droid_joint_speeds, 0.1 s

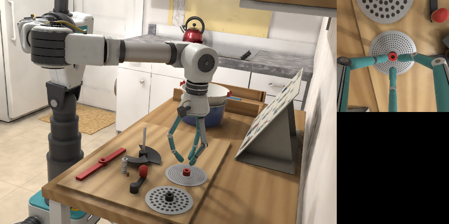R joints 102 49 -98 91 95 -88 -101, 650 -315 64, -1 0 -100, -79 61 0, 22, tips 0 -18 198, 15 9 198, -15 8 198. Torso joints 307. Base. Camera 862 -1174 531, -29 89 -35, 94 34 8

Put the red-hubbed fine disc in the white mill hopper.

[0.00, 0.00, 0.00, 0.00, 0.00, 0.00, 0.00, 0.81, 0.000, 0.000, 0.000, 0.000, 0.000, 0.000, 0.000, 0.000, 0.000, 0.000, 0.000, 0.000, 0.00]
